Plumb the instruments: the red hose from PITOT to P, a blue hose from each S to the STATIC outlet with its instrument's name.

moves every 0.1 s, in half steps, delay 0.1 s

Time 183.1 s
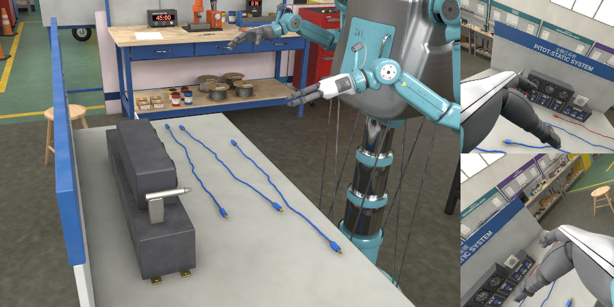C526 R512585646453529416418520553096t515488623i521606624m504606625e621592691 L549595534431548555563501578096t515512623i521394624m504394625e663606518

hold
R500504500 L500504500
R500512500e500516492 L500512500e501514516
R500522500e499532486 L500522500e499530526
R500532500e497544486 L500532500e497540526
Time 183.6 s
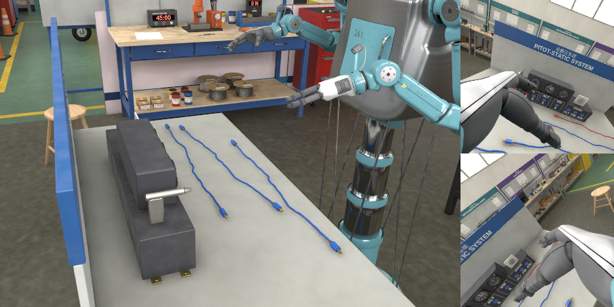C526 R512587646453529416418520553096t515488623i521606624m504606625e621593690 L549597534432548555563500578096t515512623i521394624m504394625e663607519

R500540500e499548488 L500540500e499544524
R500550500e501550486 L500550500e503546524
R500554500e503548486 L500556500e505546522
R500550500e502546490 L500550500e501544518
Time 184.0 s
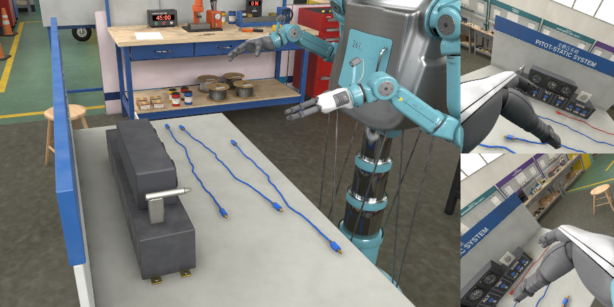C526 R512598646453529417418520553096t515488623i521606624m504606625e622605686 L549608534432548555563500578096t515512623i521394624m504394625e663619525

R500542500e500544494 L500542500e499544514
R498540500e498544494 L500540500e497544512
R500544500e500544494 L500544500e499544512
R500546500e500544494 L500544500e498544510
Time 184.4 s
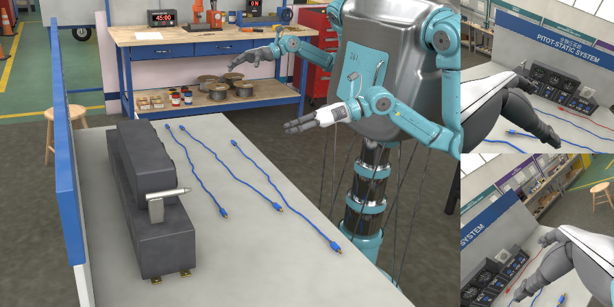C526 R511607646453529417418520553096t515488623i521606624m504606625e622615685 L549618534432548555563500578096t515512623i521394624m504394625e663628528

R500544500e500544494 L500544500e498544510
R500544500e500542494 L500544500e498544510
R500544500e500542496 L500544500e498544510
R500544500e500542496 L500544500e496544510
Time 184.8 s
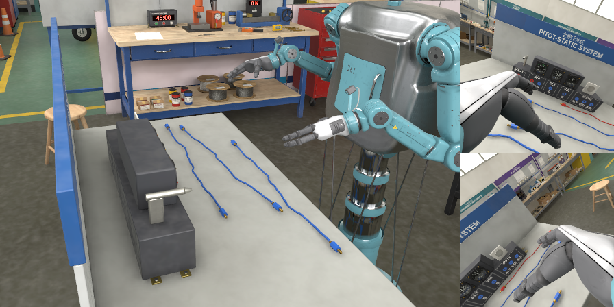C526 R511617646453529416418520553096t515488623i521606624m504606625e622624684 L549627534432548555563501578096t515512623i521394624m504394625e663638530

R500546500e500542494 L500546500e499544512
R500546500e502542494 L500546500e499542512
R500542500e500540494 L500542500e496542510
R500542500e500542490 L498544500500500498500e496542508
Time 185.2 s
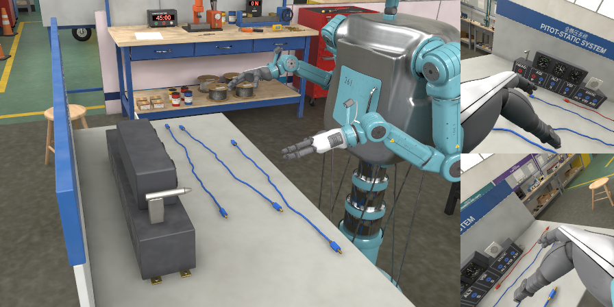C526 R511626646453529417418520553096t515488623i521606624m504606625e622633683 L549637534432548555563500578096t515512623i521394624m504394625e663647533

R500542500e499546484 L498548498e496540504
R498542500e497548482 L498550498502500498500e498540500
R498542500500500498500e496544490 L498546498502500498500e496542498
R498536500e492540500 L498538500502500498500e490544498
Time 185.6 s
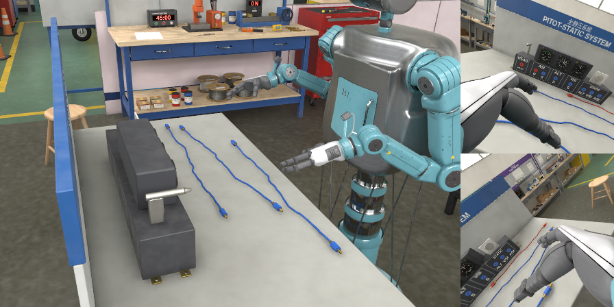C526 R511634646453529417418520553096t515488623i521606624m504606625e622641680 L549646533432548556563499578096t515512623i521394624m504394625e663654533

R498522500e494526502 L498524500e492530498
L498510500500500498500
R500502498
hold
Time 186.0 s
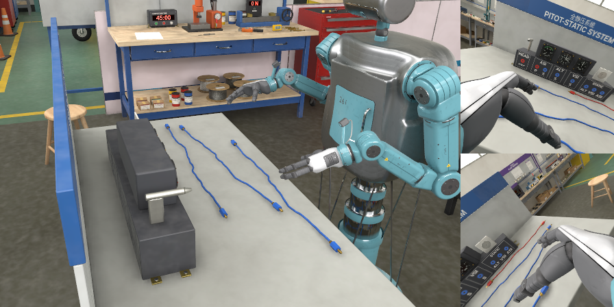C526 R511638646453529417418521553096t515488623i521606624m504606625e621647680 L548650533433549556563498578096t515512623i521394624m504394625e661660533

hold
hold
hold
B502506500
B505517499
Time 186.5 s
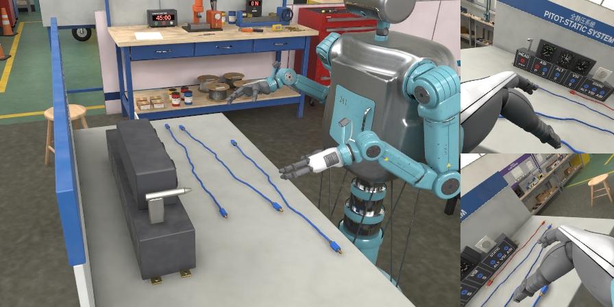C526 R511638646453529416418521553096t515488623i521606624m504606625e622647679 L548650533433549556563498578096t515512623i521394624m504394625e661660532

B509529497
R502498494502500500500 B513539496
B516548496
B518554496
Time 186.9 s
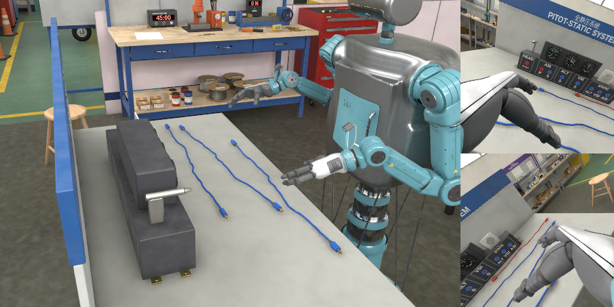C526 R513638632453530417418521554096t515488623i521606624m504606625e624647662 L549650520433549556564498577096t515512623i521394624m504394625e662660515

R500500498 B519558496
B519559495
B519558495
B518555496
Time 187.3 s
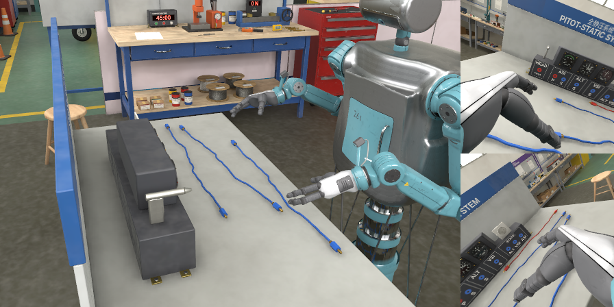C526 R516638607452530418419521555096t515488623i521606624m504606625e627647635 L550650493434549557565498576096t515512623i521394624m504394625e663660487

B516549496
B513540497
B510530498
B507520498
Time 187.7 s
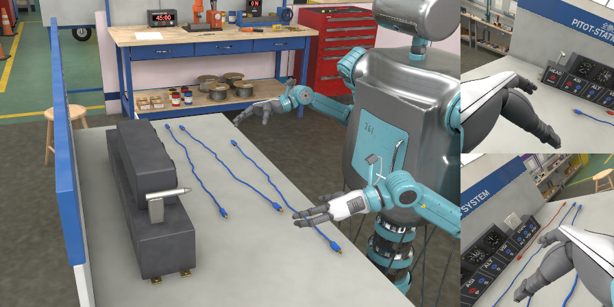C526 R518638586451530418420521556096t515488623i521606624m504606625e629647615 L551650472435549558566498575096t515512623i521394624m504394625e664660467

hold
L500500502
hold
hold
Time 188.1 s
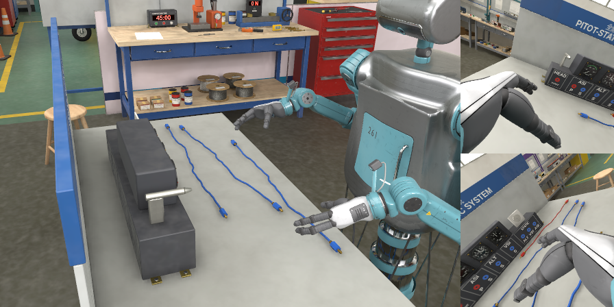C526 R518639584450530418420521556096t515488623i521606624m504606625e629647613 L551650470435549558566498575096t515512623i521394624m504394625e664660465

hold
hold
hold
hold
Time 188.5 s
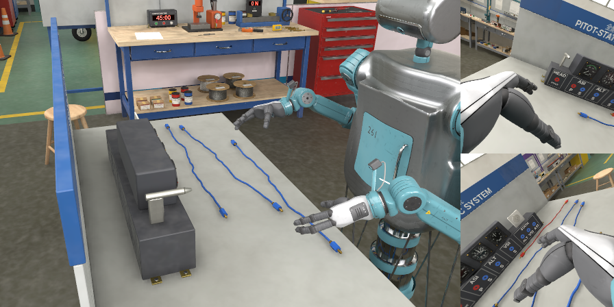C526 R518639583450530418420521556096t515488623i521606624m504606625e629647613 L551650469435549558566498575096t515512623i521394624m504394625e664660465

Ri499500500m500495500
Ri497500500m500471496
Ri495500500m501446477
Ri495500500m502446460
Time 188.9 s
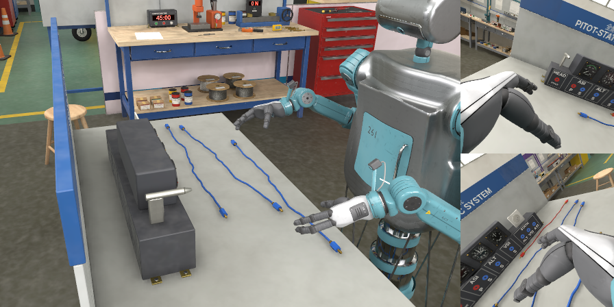C526 R518639583450530418420521556096t515488623i520606624m504598625e629647613 L551650469435549558566498575096t515512623i521394624m504394625e664660465

Rm502466454
hold
hold
Rm500499496
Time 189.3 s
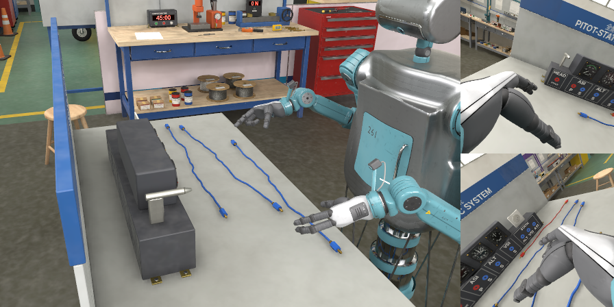C526 R518639583450530418420521556072t515488623i515605624m506544577e629647613 L551650469435549558566498575096t515512623i521394624m504394625e664660465

hold
Li499500500m500504500
Li498500500m500524497
Li496500500m501551480
Li495500500m502556456
